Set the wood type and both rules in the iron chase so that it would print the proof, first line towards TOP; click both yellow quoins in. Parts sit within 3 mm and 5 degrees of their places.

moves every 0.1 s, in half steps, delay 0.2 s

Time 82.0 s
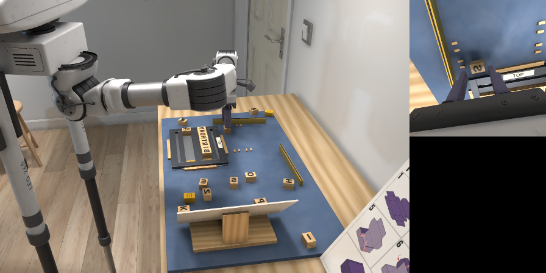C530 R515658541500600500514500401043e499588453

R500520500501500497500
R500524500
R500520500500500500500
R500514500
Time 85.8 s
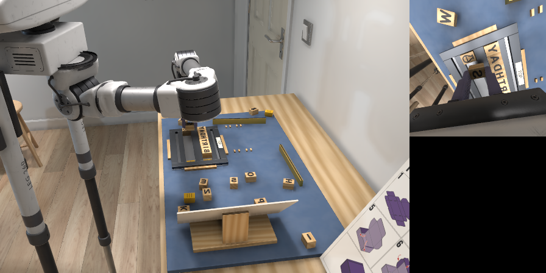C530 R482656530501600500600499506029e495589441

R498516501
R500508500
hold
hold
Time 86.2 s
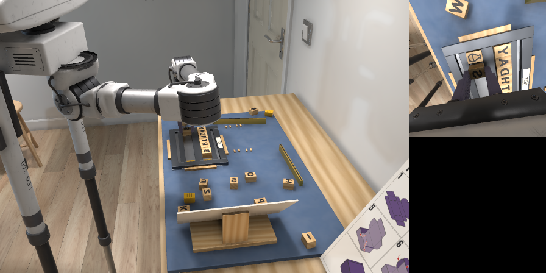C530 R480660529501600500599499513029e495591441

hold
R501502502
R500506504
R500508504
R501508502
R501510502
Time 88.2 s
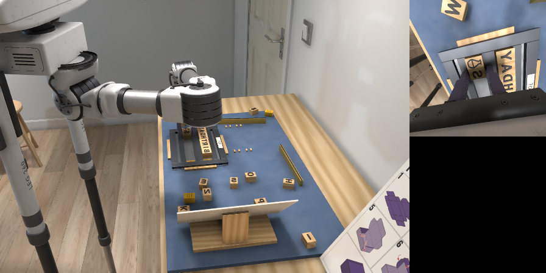C530 R480664531501600500599499512037e496593443

R502472493500494500500
R506468481500490500500
R513470448500474500500
R518478416500456500500
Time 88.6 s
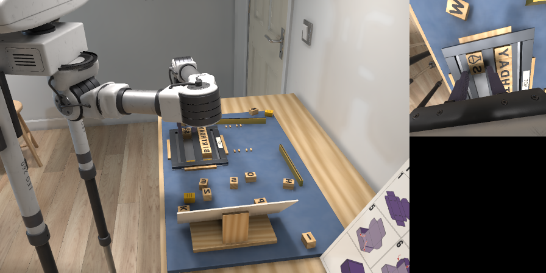C530 R481658529501600500599499516037e495591440

R523488391500442500500
R527496379498436501500
R529500374498432501500
R529500374500430500500
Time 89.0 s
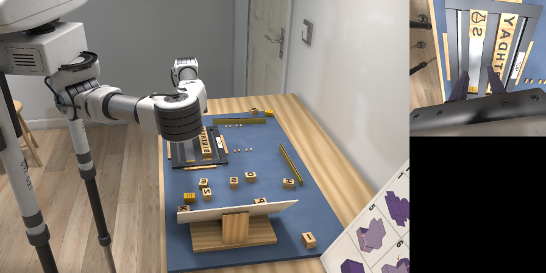C530 R486655506501600500585499553037e479591417

R527500372500430500500
R527502374498432501500
R528506381497436499500
R525508392497442499500
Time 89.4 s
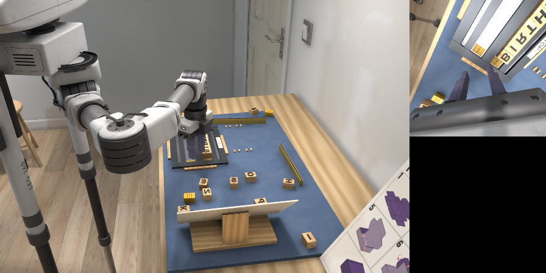C530 R491655479500600501547499588037e454594397

R517512425498458501500
R510516458500476500500
R506516483500488500500
R502510495
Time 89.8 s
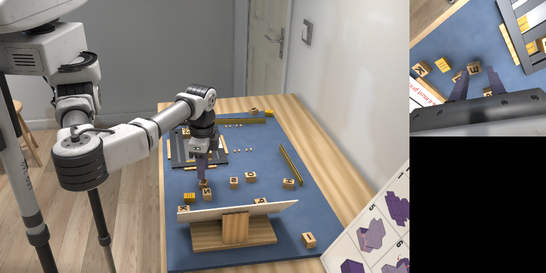C530 R495657461500600500517500599037e439597391

R500504500
hold
hold
hold
R500510500
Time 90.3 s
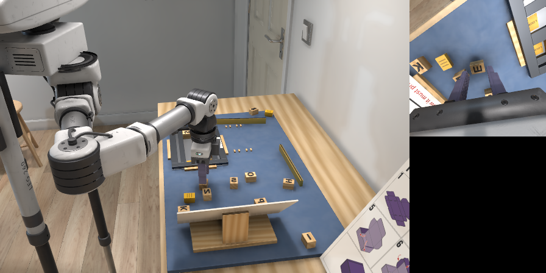C530 R496659461500600500515500599037e439597390

R498520501498502501500
R498522501
R501520502
R501514502
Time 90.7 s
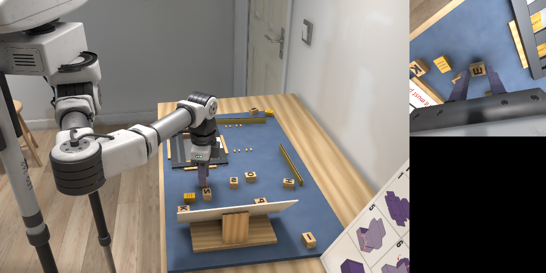C530 R495662461500600499516501599037e440598391

R502508499
R500504500
R500502500
hold
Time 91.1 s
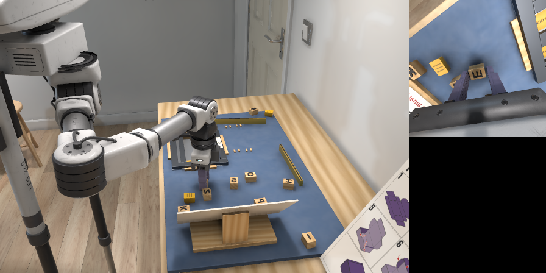C530 R495664461500600499516501599037e440600391

R500500500500500500487
hold
hold
hold
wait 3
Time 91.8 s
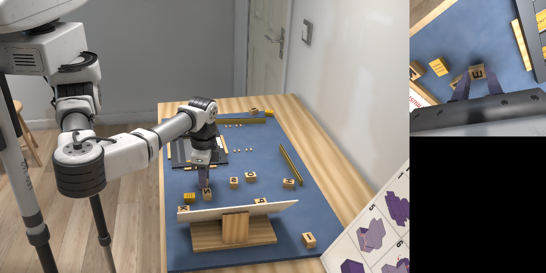C530 R495664461500600499516501599029e440600391

R500500500500500500493
R500500500500500500504
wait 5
R500490500e497504497
R500476500
R498464507500504500500
R494460519500510500500
R490464547500526500500
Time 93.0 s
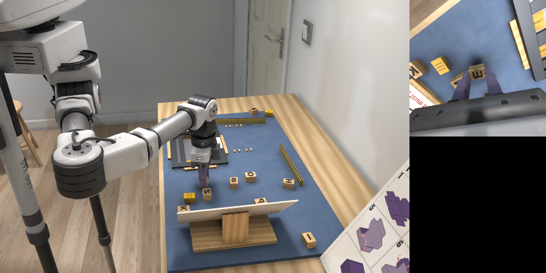C530 R495661461500600499517501599029e440598391

R483472575500544500500
R477484598500558500500
R473496611500564500500
R473500615500568500500
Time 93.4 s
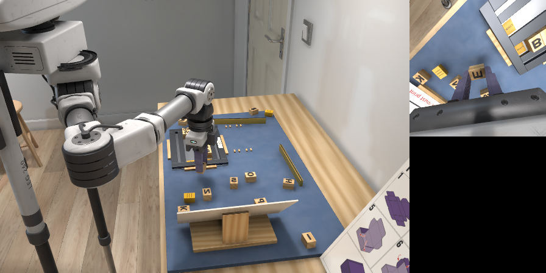C530 R493654473500600499540501591029e453593396

R473500615502568499500
R473500615502568499500
R475502614502568499500
R475506608502566499500
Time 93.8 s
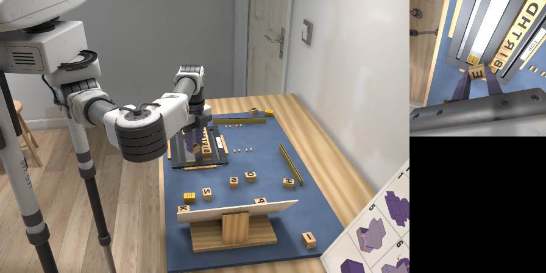C530 R487654499500600499579500561029e476589413

R477512597502558499500
R483518568502542499500
R491522540502524499500
R497520516502510499500
